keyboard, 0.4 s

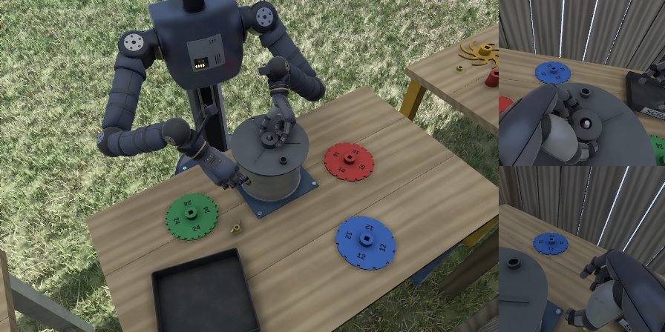R -71 797 592, 38 90 21, 64 -9 -76, 35, tips 15 12 125, 15 81 126, 7 44 74, -10 40 66, -21 40 59. L 20 812 749, -52 69 -50, -73 -6 68, 33, tips 15 -14 124, 15 -81 125, 6 -43 74, -10 -40 66, -21 -39 60. Base. Camera 1022, -4 79 62, 100 6 0

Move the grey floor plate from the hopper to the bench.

L> r2 x18 thumb 2 -29 -8 index 4 27 -7 middle 0 0 -5 ring 0 0 -5 little 1 0 -4
